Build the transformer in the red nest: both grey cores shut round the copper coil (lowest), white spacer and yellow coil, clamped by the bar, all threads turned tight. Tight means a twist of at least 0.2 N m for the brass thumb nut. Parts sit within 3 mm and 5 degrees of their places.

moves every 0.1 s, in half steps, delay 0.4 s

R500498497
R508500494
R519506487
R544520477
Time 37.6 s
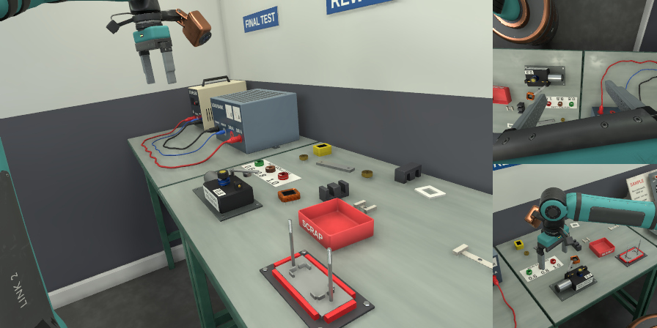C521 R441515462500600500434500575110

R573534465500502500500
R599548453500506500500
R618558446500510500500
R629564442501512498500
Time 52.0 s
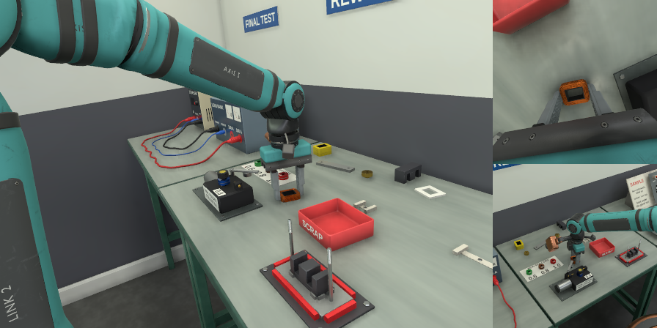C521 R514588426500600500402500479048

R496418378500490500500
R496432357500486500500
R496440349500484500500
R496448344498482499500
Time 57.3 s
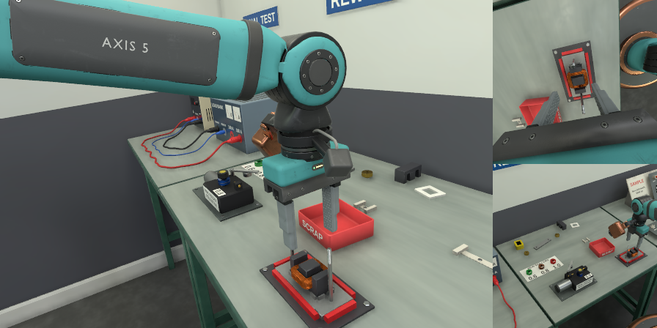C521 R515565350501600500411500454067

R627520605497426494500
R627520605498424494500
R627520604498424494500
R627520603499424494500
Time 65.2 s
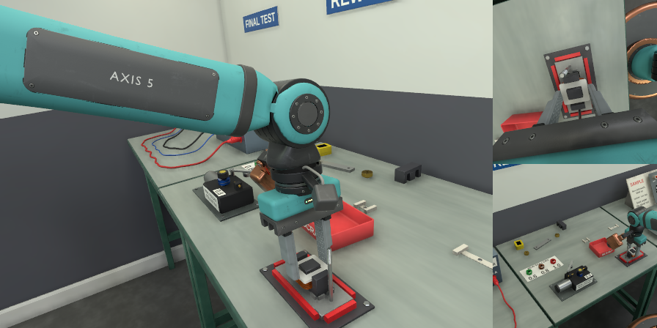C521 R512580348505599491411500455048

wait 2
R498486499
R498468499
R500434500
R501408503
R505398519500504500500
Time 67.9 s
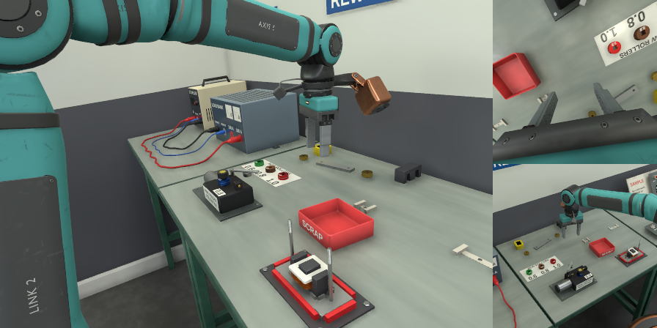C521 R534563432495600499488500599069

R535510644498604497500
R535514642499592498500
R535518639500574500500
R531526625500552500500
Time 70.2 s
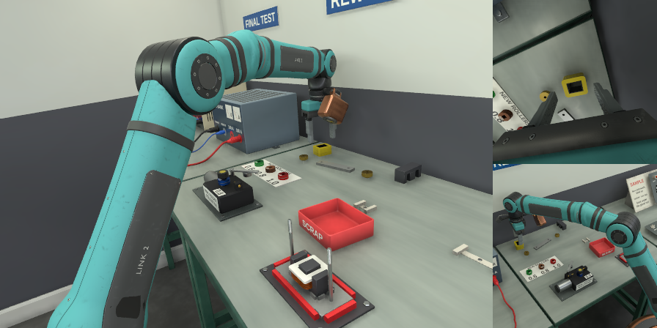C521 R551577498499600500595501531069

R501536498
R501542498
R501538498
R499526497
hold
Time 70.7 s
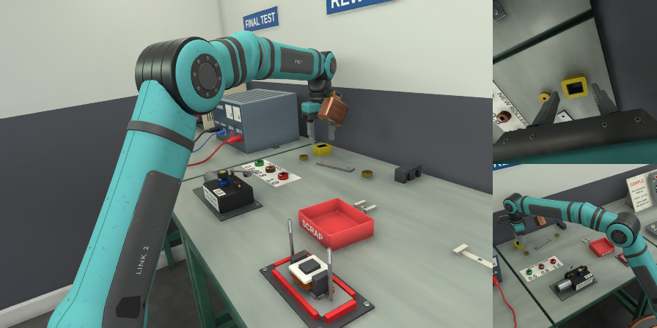C521 R550580498499600500595501531060

R499504497500500500497
hold
R501498498500500500491
hold
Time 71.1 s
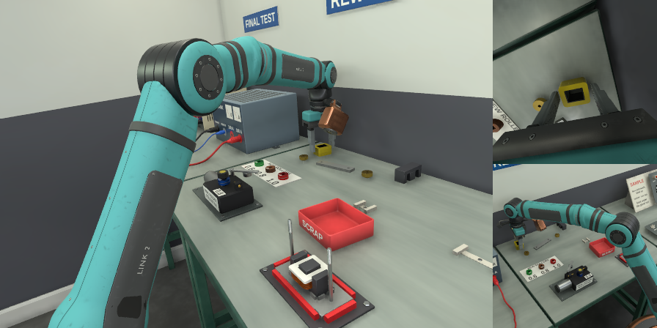C521 R550586498499600500595501531060

R501496498500500500491
hold
hold
hold
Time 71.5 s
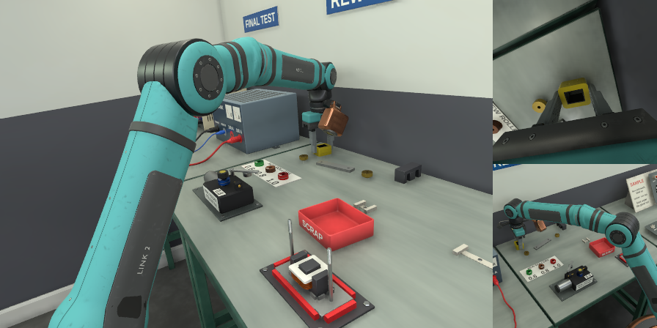C521 R550586498499600500595501531049

R499482497
R498464493
R493440470501498498500
R486426441501492498500
R475424402500478500500
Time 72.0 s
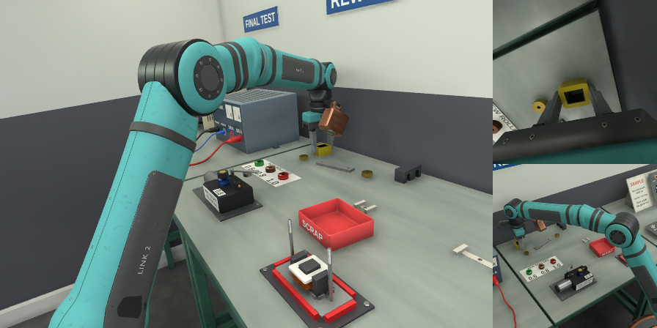C521 R551586498499600500595501531048

R468436371500458500500
R463452349500434500500
R460464341500412500500
R459472341500396500500
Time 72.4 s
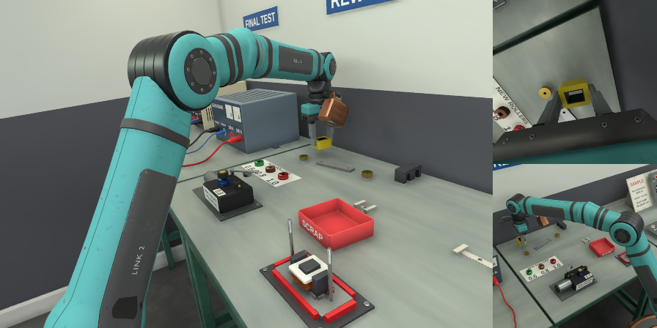C521 R549578492500600500594500533048

R460476347500388500500
R462476347499384499500
R461476349499382498500
R461476347499380498500
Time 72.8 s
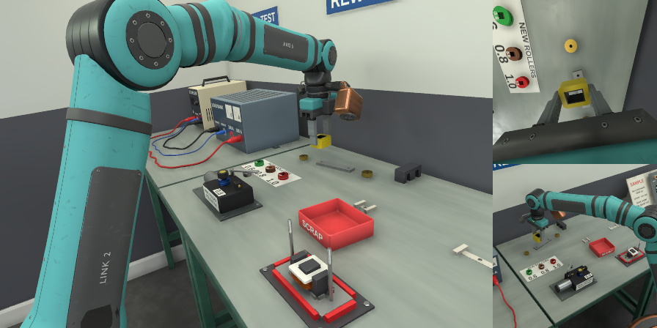C521 R543570468500600500574500568048

R460476349500380500500
R461476348498380500500
R462476348498382500500
R460476350498382499500
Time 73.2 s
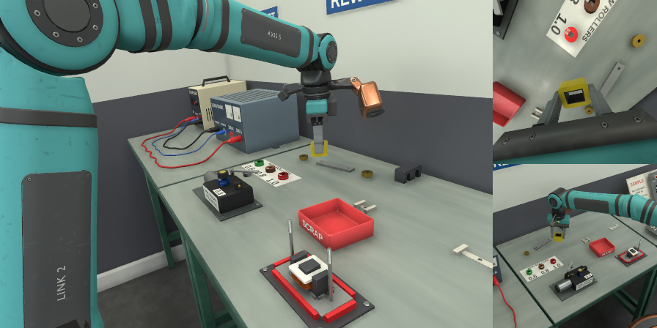C521 R537567442500600500515500599048

R460476349500380500500
R460476350500380500500
R461476350500380500500
R461476351500384500500
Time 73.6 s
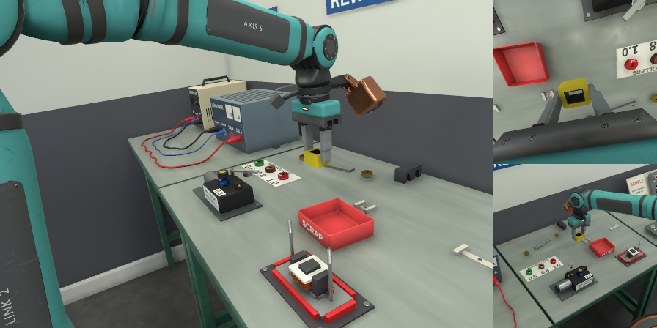C521 R530563416500600500447500585048

R461478351499386498500
R461478349500396498500
R460478346498408500500
R461486352498430500500
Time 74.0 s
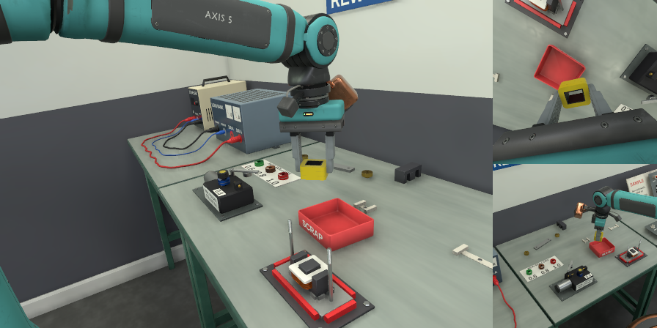C521 R524560391500600500405500530048

R465498367498450502500
R473526398497472501500
R482554430497486501500
R491570463
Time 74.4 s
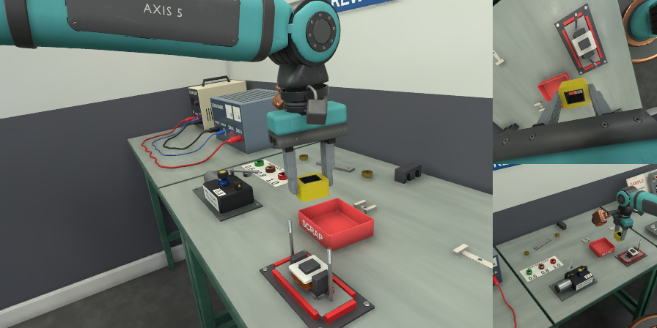C521 R517556365501600501404501472048

R495570482
R496556494
R497538496
R500520500
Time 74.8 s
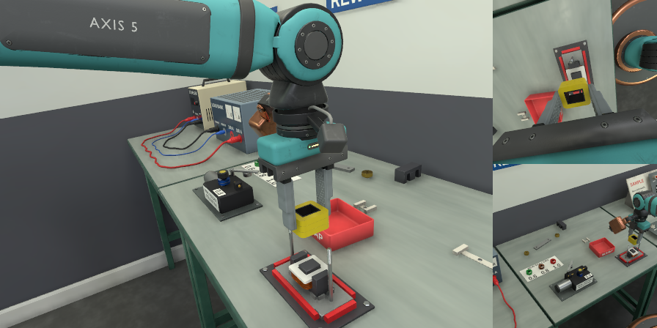C521 R513562349500600500410500455048

hold
hold
R498496499
hold
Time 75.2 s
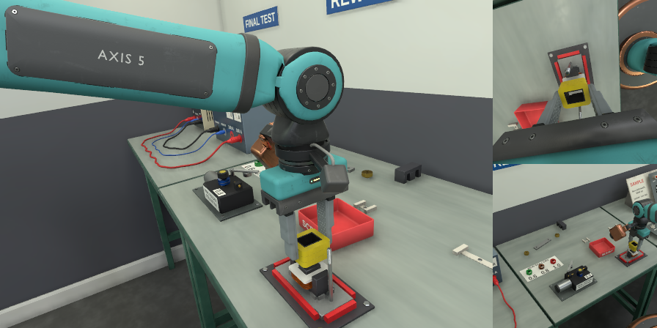C521 R513571348500600500411500455048

hold
hold
hold
R497498501
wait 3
R498504499
R498512499
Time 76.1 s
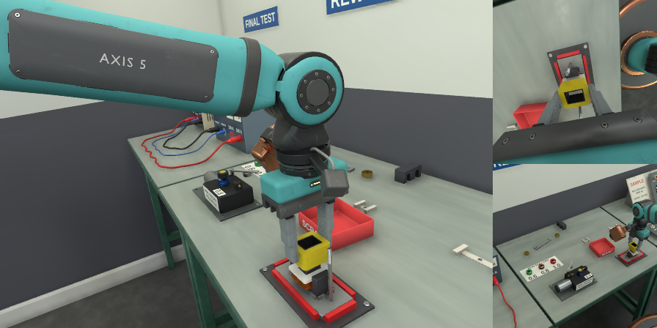C521 R513572348500600500411500455048

R498518499
R498518499
R498514499
R498510499
R498506499
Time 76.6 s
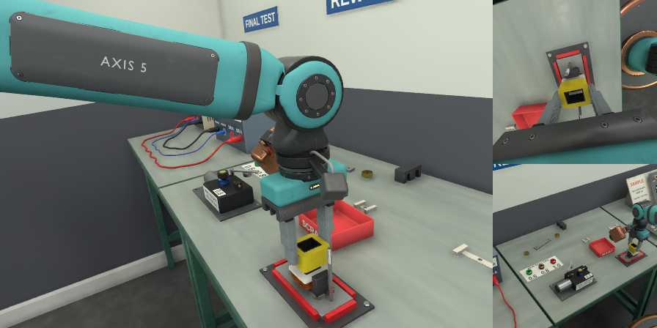C521 R512574348500600500411500455048

hold
hold
R498500499500500500513
hold
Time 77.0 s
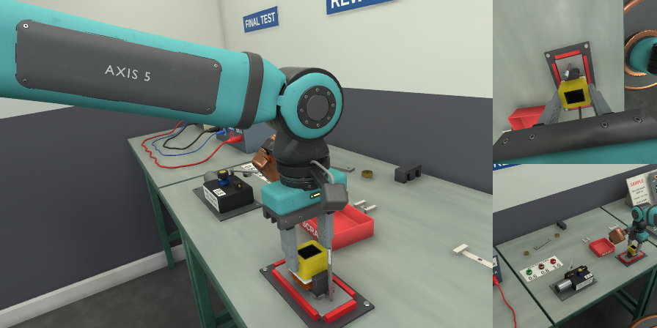C521 R512577348500600500411500455048

hold
hold
hold
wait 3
R500484500
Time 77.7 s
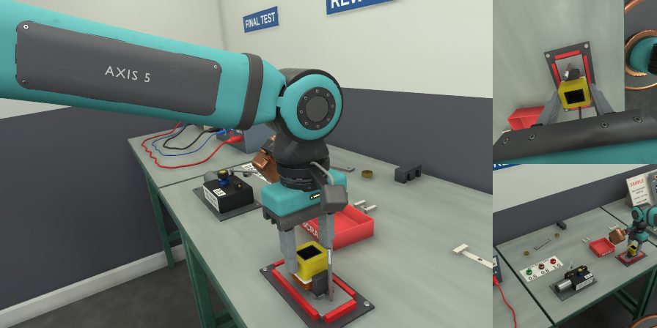C521 R512577348500600500411500455061

R500466500
R503440504
R509422513500498500491
R531422536500492500500
R554438561498484499500
R578466588495470497494
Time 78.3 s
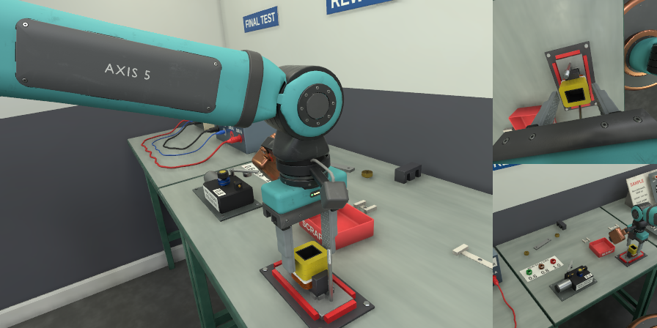C521 R513575348500600500411500455061

R593488604492456493500
R602500613489442491500
R603504616490432487500
R603506616488428486500
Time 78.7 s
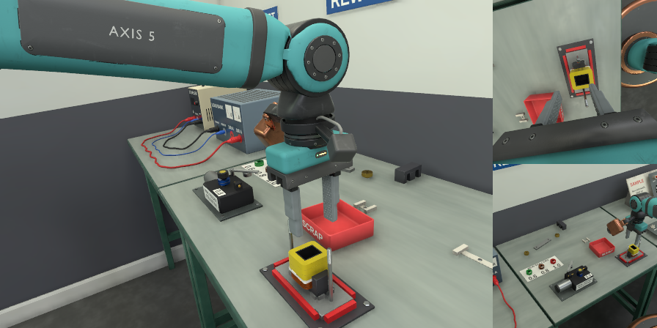C521 R517563353501600500412500452052

R603508617490426485500
R604508618492426484500
R604506618494426483500
R605506617496426482500
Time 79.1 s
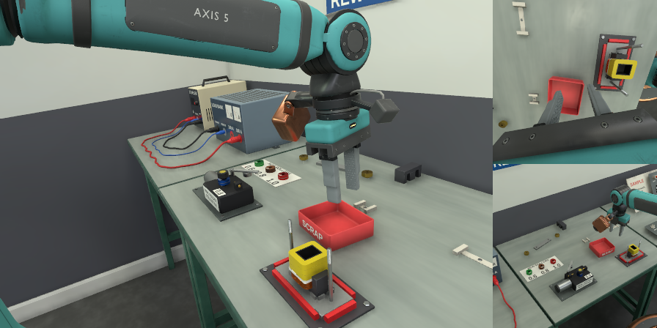C521 R534562371506600495431500428046

R603506616498428482500
R605506617501428482500
R604508616503428482500
R602510611503434484500
